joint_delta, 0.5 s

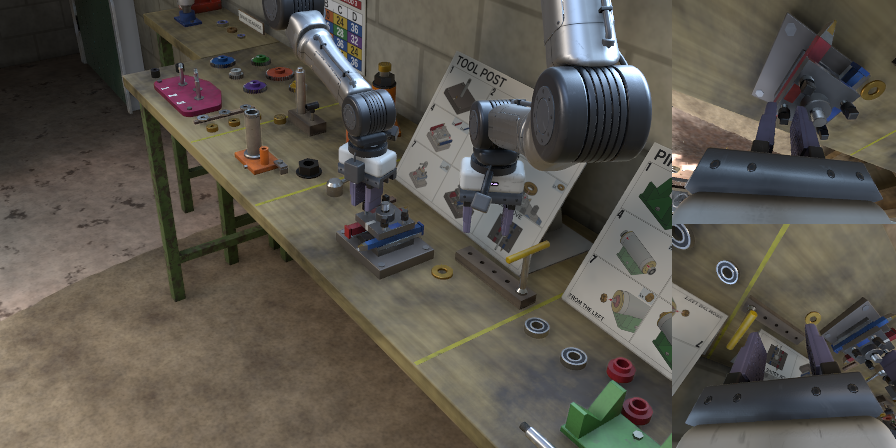R joints -32 42 -48 119 -1 -68 13, 46 -214 163, 0 0 -100, -73 68 0, 50. L joints -1 21 -97 96 -3 -76 -67, -10 34 103, -1 0 -100, 28 -96 0, 21. Torso joints 710. Base. Camera -717 -904 818, 47 69 -55, 82 -57 -1

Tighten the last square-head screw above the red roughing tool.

R500500500500499500500500 L330491721503401526955500 B500500500
